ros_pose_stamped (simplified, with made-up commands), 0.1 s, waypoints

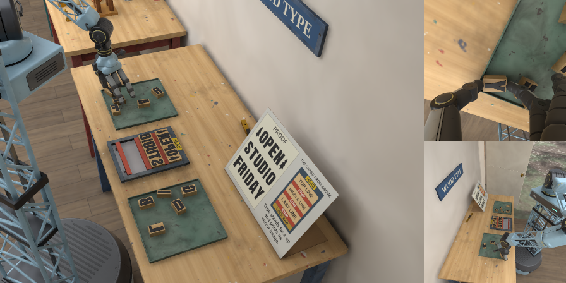R 566 89 897, -1 -3 -100, -24 -97 4, 48, tips 0 -37 176, 30 116 164, 0 34 178, -30 116 164. Base. Camera -603 -1003 2139, 64 31 -71, 49 -87 5
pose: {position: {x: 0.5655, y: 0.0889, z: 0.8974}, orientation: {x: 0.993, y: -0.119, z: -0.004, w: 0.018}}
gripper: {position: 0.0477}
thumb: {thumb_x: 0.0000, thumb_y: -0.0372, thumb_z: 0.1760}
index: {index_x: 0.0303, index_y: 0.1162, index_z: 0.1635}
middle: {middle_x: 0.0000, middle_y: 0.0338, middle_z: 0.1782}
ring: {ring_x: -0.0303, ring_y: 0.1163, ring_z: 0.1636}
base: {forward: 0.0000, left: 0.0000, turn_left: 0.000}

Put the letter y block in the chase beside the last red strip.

pose: {position: {x: 0.5656, y: 0.0889, z: 0.9120}, orientation: {x: 0.993, y: -0.115, z: -0.003, w: 0.018}}
gripper: {position: 0.0327}
thumb: {thumb_x: 0.0000, thumb_y: -0.0332, thumb_z: 0.1755}
index: {index_x: 0.0303, index_y: 0.1122, index_z: 0.1666}
middle: {middle_x: 0.0000, middle_y: 0.0295, middle_z: 0.1773}
ring: {ring_x: -0.0303, ring_y: 0.1122, ring_z: 0.1667}
